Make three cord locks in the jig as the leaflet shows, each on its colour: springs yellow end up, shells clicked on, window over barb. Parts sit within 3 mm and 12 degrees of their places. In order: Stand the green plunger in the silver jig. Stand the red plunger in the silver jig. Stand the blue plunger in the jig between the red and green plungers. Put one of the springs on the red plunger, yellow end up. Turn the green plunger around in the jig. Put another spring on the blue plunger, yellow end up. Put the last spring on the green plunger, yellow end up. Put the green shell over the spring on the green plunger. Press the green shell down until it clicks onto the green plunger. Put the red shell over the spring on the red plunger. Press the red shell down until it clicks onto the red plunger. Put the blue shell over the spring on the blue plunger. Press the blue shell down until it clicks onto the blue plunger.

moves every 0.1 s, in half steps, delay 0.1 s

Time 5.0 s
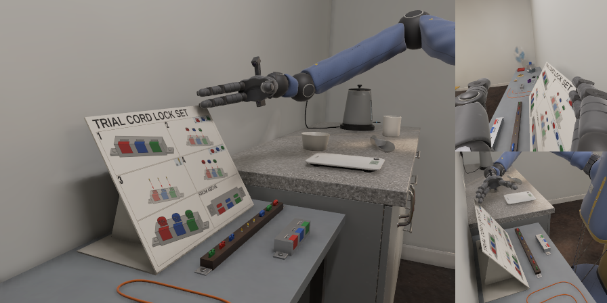C510 R501507489453507412414517548152t500408677i515590678m485590678e648457574

R499498497
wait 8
Rt500501500i500499500m500499500
R501498494500500496500t500509500i500491500m500491500
R503500490498502487500t500512500i500488500m500488500
R504502486495502476500t500511499i500489499m500489499
R506502482493502468500t500508499i500490499m500490499
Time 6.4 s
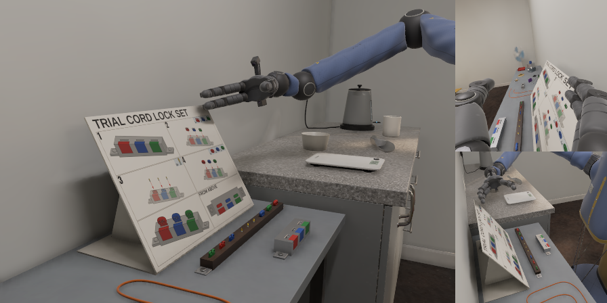C510 R501508488452509412416524548139t500418677i515580679m485580679e648457574

R505504480495504462500t500507500i500489500m500489500
R506504478494506459500t500506500i500488500m500488500e514504504
R507504476494508459500t500506500i500488500m500488500e514504504
R506508478495508458500t500507500i500488500m500488500e507494500
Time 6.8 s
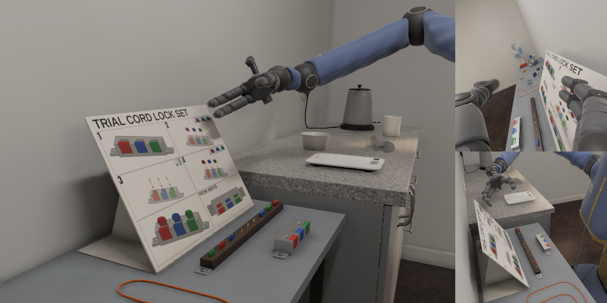C510 R502509484453517413428549549117t500427677i515566678m485567678e650455573

R504506477495508458500t500508500i500488500m500488500e500480493
R504506477495510458500t500508500i500488500m500488500
R506506478497512459500t500509500i500488499m500488499
R507508476498512457500t500509500i500488493m500488493
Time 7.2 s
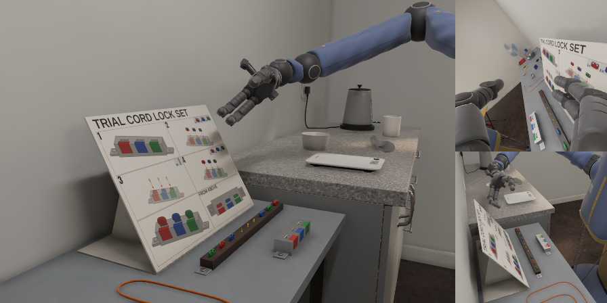C510 R503512480454528415450571550094t500436677i515552678m485552678e650451572

R508508475498512457500t500510500i500488488m500488488
R505508475498514460500t500510500i500487484m500487484
R505510475500516461500t500510499i500489489m500489489
R505508475500518461500t500512492i500490494m500490494e490466482
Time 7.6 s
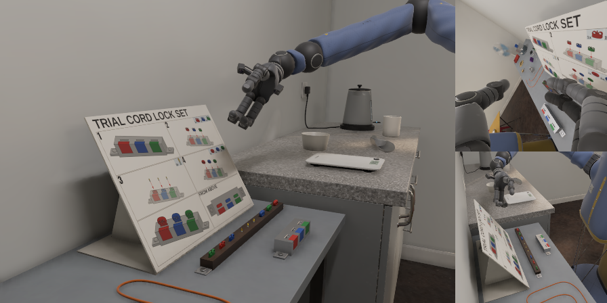C510 R505514475457540419480583552065t500448677i515535664m485535664e649445569

R506510474500520461500t500512486i500491498m500491498e489464479
R506510474502520462500t500512484i500487499m500487499e486466480
R506510474501520463500t500511489i500487499m500487499e486468480
R508510475502522464500t500508495i500489500m500489500
